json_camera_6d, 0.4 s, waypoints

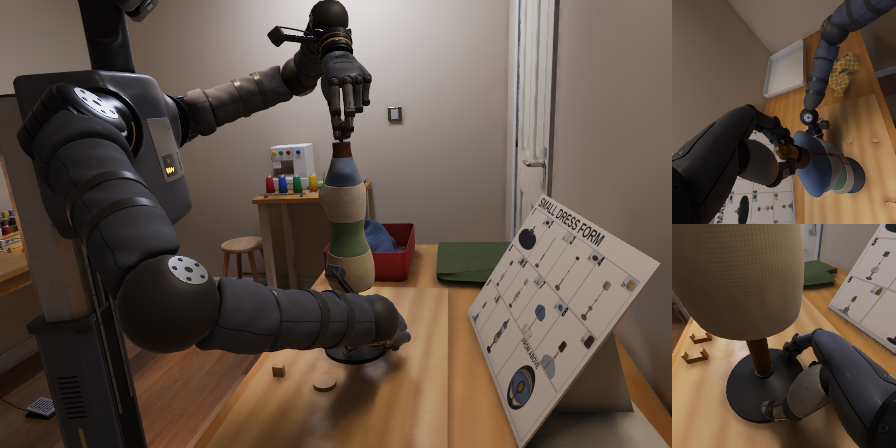R 55 221 866, -34 64 69, 72 -30 63, 68, tips 18 4 125, 24 86 126, 8 90 125, -10 40 63, -21 39 57. L 7 -163 792, 7 96 25, -20 -23 95, 16, tips 16 -31 124, 24 -62 126, 6 -62 125, -10 -43 56, -22 -41 51. Base. Camera 1270, -8 -97 -25
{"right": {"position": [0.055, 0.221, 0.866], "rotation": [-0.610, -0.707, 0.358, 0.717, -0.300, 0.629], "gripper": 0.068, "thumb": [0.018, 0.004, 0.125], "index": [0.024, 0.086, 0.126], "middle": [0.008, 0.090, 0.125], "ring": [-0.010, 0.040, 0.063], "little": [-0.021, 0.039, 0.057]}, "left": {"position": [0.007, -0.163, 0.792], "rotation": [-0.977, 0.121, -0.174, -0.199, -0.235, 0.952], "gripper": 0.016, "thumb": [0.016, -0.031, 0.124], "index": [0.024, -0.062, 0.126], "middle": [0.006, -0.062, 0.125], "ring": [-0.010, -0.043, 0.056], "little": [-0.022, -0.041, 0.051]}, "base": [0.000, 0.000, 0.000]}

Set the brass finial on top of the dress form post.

{"right": {"position": [0.054, 0.229, 0.869], "rotation": [-0.610, -0.706, 0.360, 0.718, -0.300, 0.627], "gripper": 0.054, "thumb": [0.015, 0.008, 0.125], "index": [0.024, 0.087, 0.126], "middle": [0.007, 0.087, 0.125], "ring": [-0.010, 0.040, 0.060], "little": [-0.021, 0.040, 0.055]}, "left": {"position": [0.010, -0.163, 0.791], "rotation": [-0.818, -0.084, 0.569, 0.570, -0.252, 0.782], "gripper": 0.001, "thumb": [0.015, -0.040, 0.121], "index": [0.023, -0.055, 0.123], "middle": [0.006, -0.058, 0.124], "ring": [-0.010, -0.043, 0.055], "little": [-0.021, -0.041, 0.051]}, "base": [0.000, 0.000, 0.000]}
